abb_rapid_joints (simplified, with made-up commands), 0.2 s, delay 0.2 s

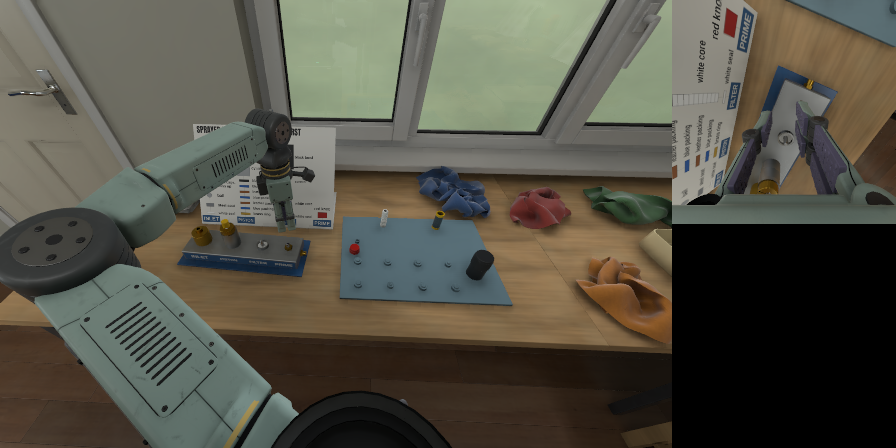R joints -76 104 90 92 76 89 45, 702 260 847, 0 0 -100, -88 -47 0, 30. Torso joints 586. Base. Camera 236 18 1319, 70 16 -69, 22 -98 0
MoveAbsJ [-75.6,103.9,90.4,92.3,76.1,89.0,45.2], v10, fine, tool0;
g_MoveTo 30.1;
Set_torso [585.7];
Set_base [0.0,0.0,0.0];

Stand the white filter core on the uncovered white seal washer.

MoveAbsJ [-62.8,104.5,91.2,88.8,75.4,88.9,35.9], v300, fine, tool0;
